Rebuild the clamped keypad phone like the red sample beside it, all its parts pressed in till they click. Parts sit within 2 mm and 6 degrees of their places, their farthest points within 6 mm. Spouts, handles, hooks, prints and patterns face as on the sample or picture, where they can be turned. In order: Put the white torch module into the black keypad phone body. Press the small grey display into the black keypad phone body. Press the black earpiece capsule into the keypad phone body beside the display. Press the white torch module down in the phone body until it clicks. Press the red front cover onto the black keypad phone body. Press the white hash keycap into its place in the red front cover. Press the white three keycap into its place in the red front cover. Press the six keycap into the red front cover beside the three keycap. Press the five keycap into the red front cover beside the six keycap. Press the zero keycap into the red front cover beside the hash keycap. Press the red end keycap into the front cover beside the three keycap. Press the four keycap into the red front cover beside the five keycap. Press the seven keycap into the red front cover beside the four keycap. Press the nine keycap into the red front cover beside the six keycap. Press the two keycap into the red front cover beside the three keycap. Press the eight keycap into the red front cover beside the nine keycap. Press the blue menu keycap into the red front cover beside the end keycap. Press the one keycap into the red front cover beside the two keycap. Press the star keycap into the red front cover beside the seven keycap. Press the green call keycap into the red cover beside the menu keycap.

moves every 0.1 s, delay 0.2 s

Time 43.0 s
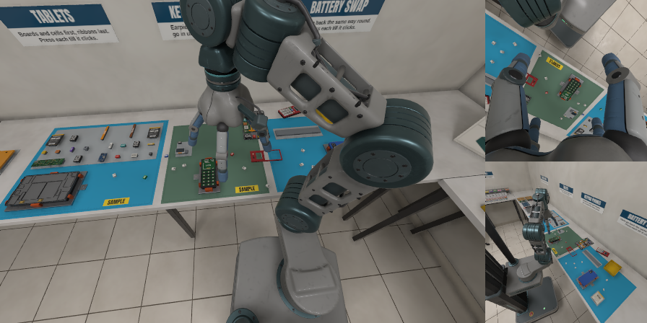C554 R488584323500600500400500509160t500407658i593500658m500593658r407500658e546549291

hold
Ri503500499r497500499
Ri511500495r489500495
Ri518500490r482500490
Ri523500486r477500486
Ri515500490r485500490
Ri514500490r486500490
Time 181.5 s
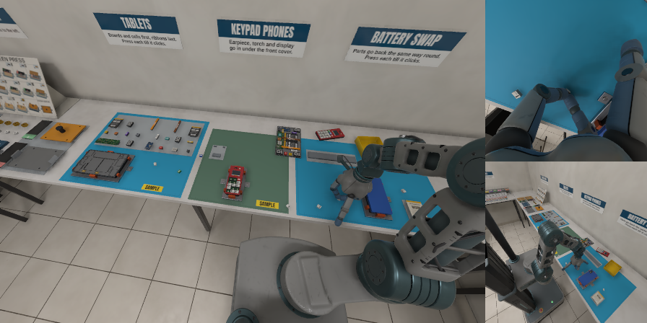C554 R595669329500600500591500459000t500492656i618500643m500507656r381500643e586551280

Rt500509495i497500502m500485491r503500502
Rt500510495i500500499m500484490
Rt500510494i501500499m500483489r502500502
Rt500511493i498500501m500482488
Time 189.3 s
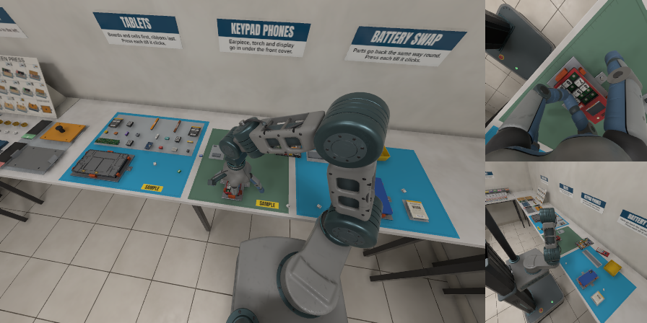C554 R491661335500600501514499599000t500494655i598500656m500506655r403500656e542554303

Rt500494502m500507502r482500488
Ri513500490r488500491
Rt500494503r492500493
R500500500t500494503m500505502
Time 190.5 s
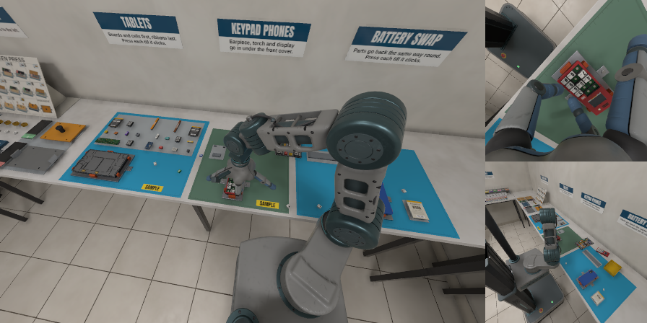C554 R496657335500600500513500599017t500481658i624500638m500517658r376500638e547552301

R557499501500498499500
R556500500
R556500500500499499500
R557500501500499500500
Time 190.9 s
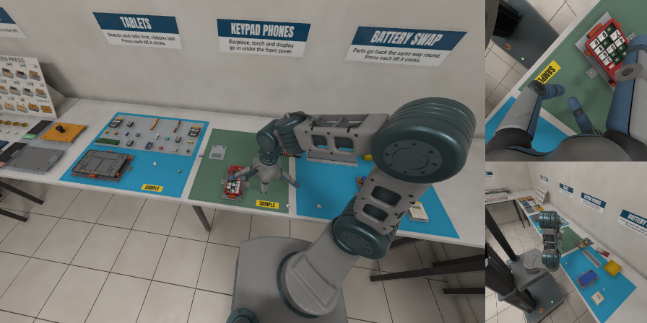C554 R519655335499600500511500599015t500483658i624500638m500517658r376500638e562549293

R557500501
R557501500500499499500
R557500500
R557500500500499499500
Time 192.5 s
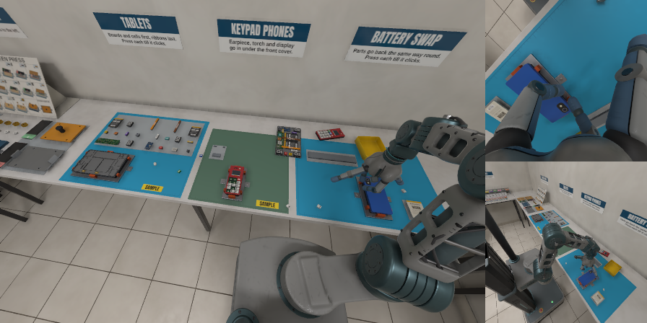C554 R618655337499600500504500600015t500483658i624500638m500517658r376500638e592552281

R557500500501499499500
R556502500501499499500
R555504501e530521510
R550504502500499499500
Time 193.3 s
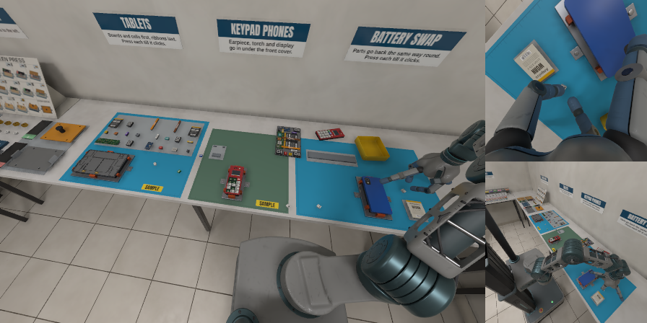C554 R664657337499600500499500600015t500483658i624500638m500517658r376500638e615566291

R502507501
hold
R499500501500499500500
R499500500
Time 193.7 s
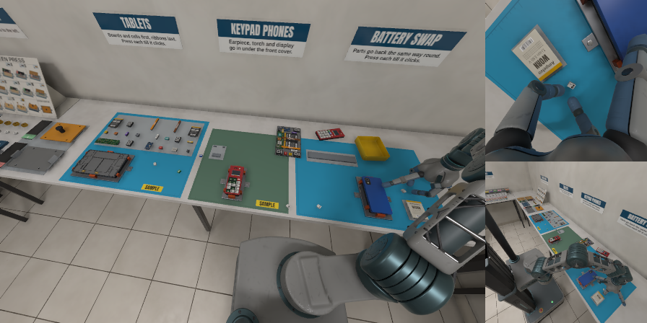C554 R669664337500600500499500600015t500483658i624500638m500517658r376500638e619570293

hold
R500500500500499500500
R498502500500493502500
R496504501499486504500
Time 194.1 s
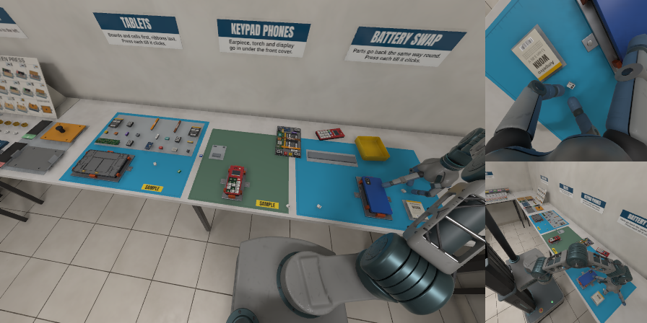C554 R668664338500600500498500600015t500483658i624500638m500517658r376500638e619570293

R496505501499482504500
R496505501499481504500
R496504500499482505500
R496505501499482505500
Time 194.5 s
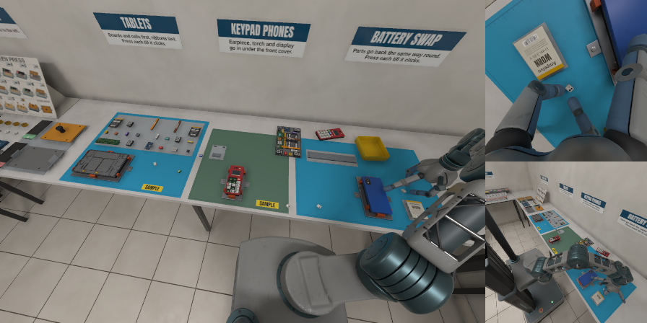C554 R667666338496600498481501598015t500483658i624500638m500517658r376500638e621572294

R498506501500484503500
R498505500500486501500
R499502500500492500500
R500501500
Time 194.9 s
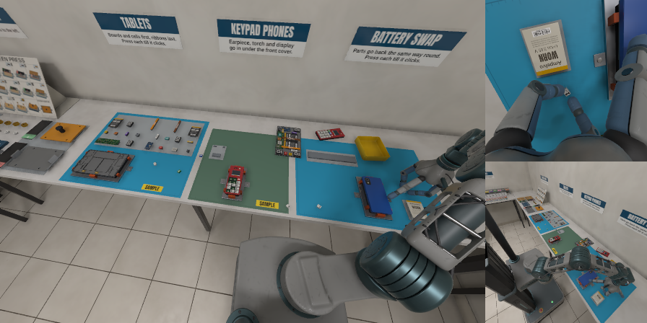C554 R666668338490599496456500590015t500483658i624500638m500517658r376500638e623575296

hold
Rt500505500m500495500
hold
Rt500505500m500495500
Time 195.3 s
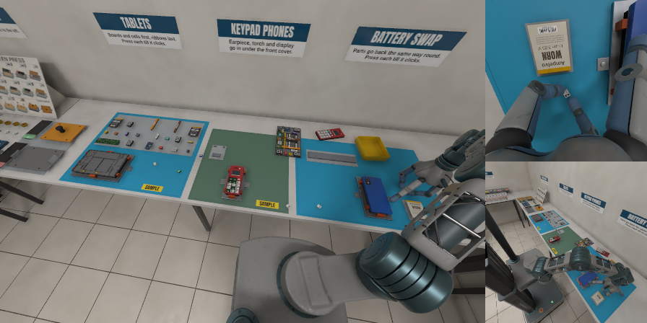C554 R665669338491599495449500586014t500483658i624500638m500517657r376500638e623576296

Rt500506500m500495500
Rt500505500m500495500
Rt500505500m500495500
Rt500505498m500494497
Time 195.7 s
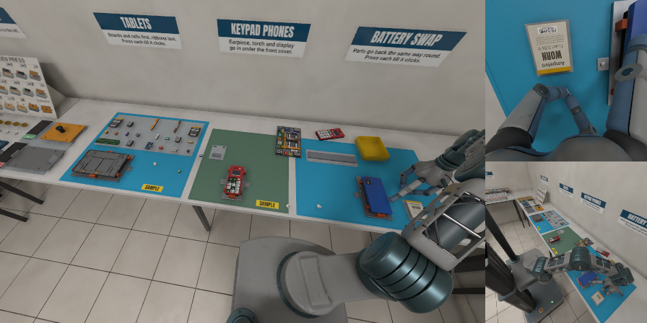C554 R665668338491599495450500586000t500491658i624500638m500510658r376500638e623576296

Rt500512493i497500503m500483490r503500503
Rt500518488i493500506m500473481r506500506
Rt500520486i493500506m500470478r507500506
Ri493500506r508500506
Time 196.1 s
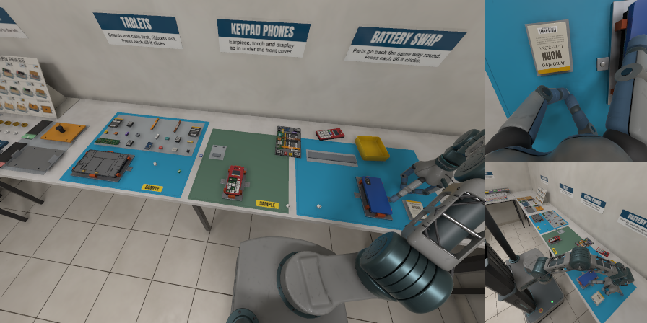C554 R665668338491599495450500586000t500493658i623500639m500509658r377500639e623576296

Ri493500505r507500506
Ri493500505r507500505
Ri493500505r507500505
Ri493500505r506500504
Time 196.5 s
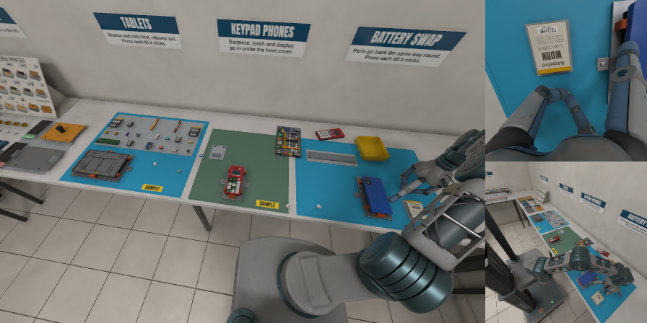C554 R665668338491599495450500586000t500493657i614500646m500509658r386500647e623576296

R500500500i493500505r506500504
R500497500
R498491500500499499500t500517489i499500500m500473481r503500502
R487475500503497494500t500511494i503500498m500482489
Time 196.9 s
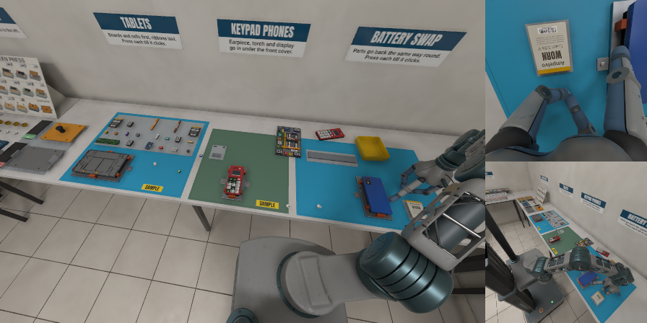C554 R665668338490599495450500586000t500494657i606500652m500509658r393500652e623576296

R474463501505496491500t500508496i502500498m500486492e467466475
R458470501504494493500t500509495i498500501m500484491r499500499
R448486501502492498500t500508495m500486491
R444496503500492501500i495500503m500486492
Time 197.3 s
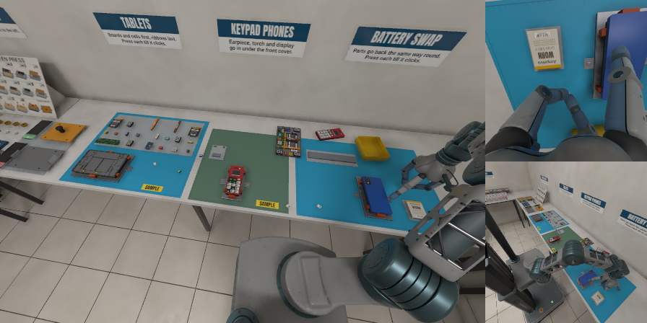C553 R658657338500600500446500584000t500494657i607500651m500508658r395500653e615567291

R443498502499492501500t500511494m500483490r502500501
R443499502499492501500t500513493m500480488r504500502
R443500503500492501500t500514491m500478485
R443501502500492501500t500516490m500475483r503500502
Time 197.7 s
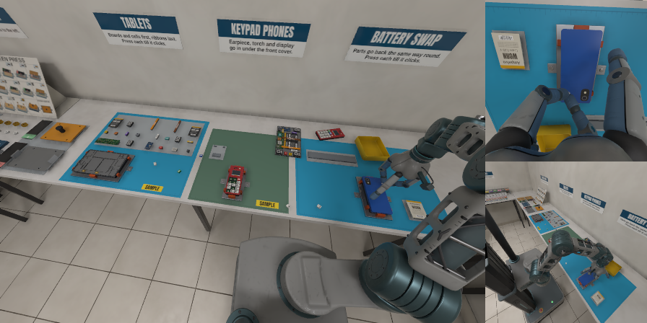C554 R634655339501600500436500577000t500494657i602500654m500508657r395500652e601558284

R443500502500492501500t500518488m500472480r503500502
R443500502500492501500t500513492m500479486r503500501
R444500502499492500500t500514491m500477485r500500499
R444500502499492500500t500516490m500475483r500500499
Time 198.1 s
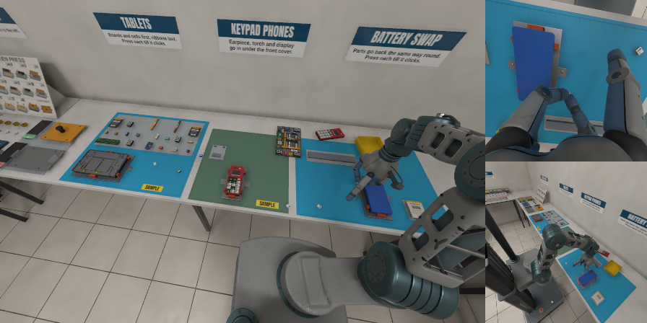C554 R609655339500600501427500569000t500494657i602500654m500508658r399500655e591553281

R443500503500492501500t500518488m500472480r502500501
R443500502500492501500m500471479
R443500502500492501500
R443500502499492501500
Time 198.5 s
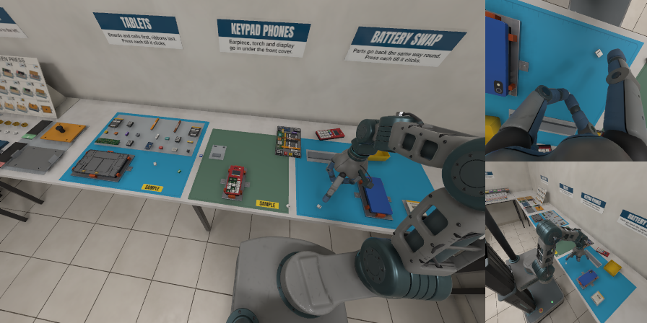C554 R585655340501600500420500560000t500494657i602500654m500509658r401500655e583550280

R443500502499491501500e488502508
R443500502500492501500
R444499502500492501500
R444499503500492500500
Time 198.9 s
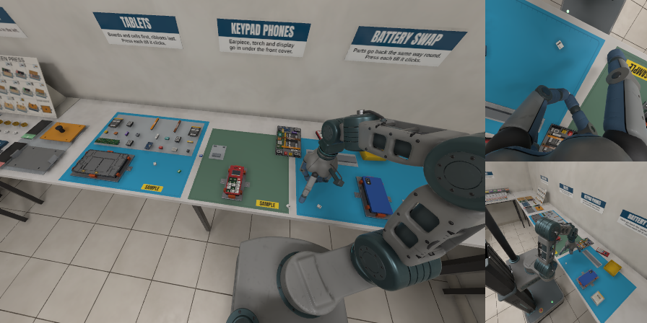C554 R560655340500600500413500549000t500494657i602500654m500508658r402500656e577549282

R443500503500492500500
R443500502500492501500t500517489m500473481r501500500
R443500502500492501500t500519488m500471479
R443500502500492501500t500516490m500474482e473507518
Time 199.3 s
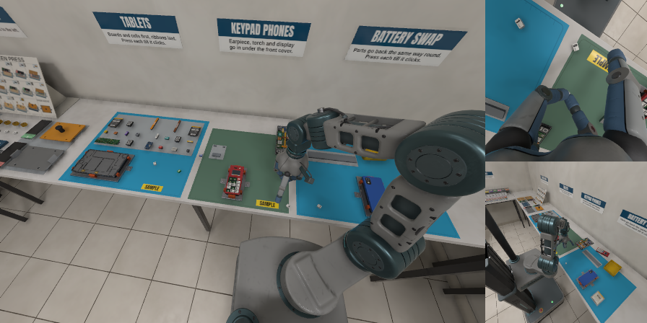C554 R536655341501600500408501539000t500494657i602500654m500508658r402500656e569550289

R443501502500492501500t500511494i499500500m500482489r501500500e471509518
R444501501500492500500t500509495m500484491
R445502503500492500500t500508495m500486491
R449504503500492501500i498500501m500486492r499500500
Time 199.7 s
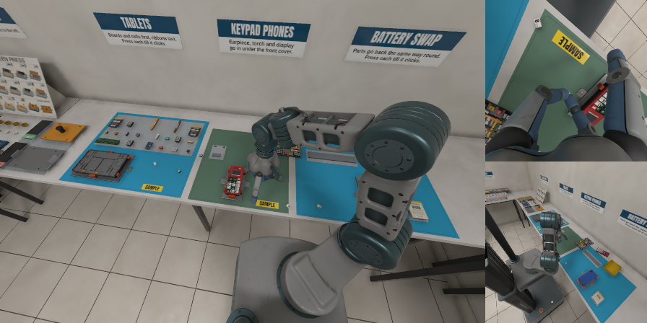C553 R511655342500600500404500528000t500494657i601500655m500508658r404500656e557553297

R457505501500492501500t500509495i497500501m500484491
R471506501501494501500t500512494m500482489
R483507501501496501500t500510494i497500501m500484490
R493504500t500509495m500486492
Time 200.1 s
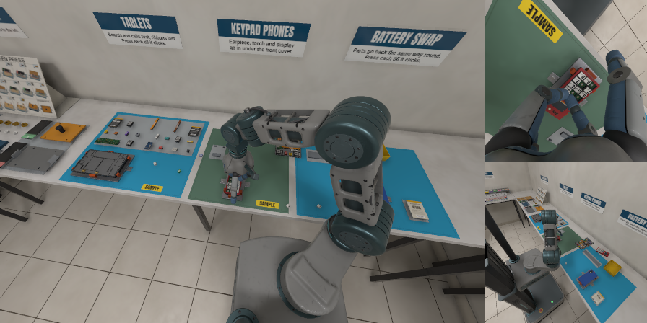C554 R491657342501600499401501516000t500493657i598500655m500508658r403500656e543557305

hold
hold
hold
hold
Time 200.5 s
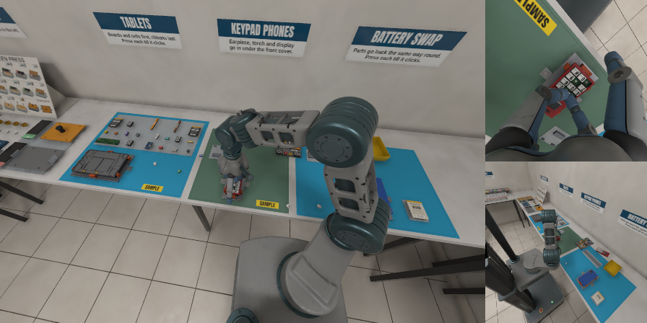C554 R488658342500600500401500514000t500494657i597500656m500508658r403500656e540558306

R500502500i501500500
R500504499
R500505499
R500505500
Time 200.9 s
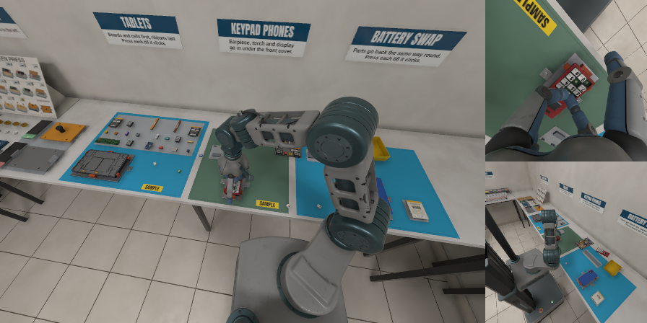C554 R488659342500600500401500514000t500494657i597500656m500508658r403500656e540558306

R500505500
R500506500
R500508500t500510494m500483490
R500511500t500513492m500480487
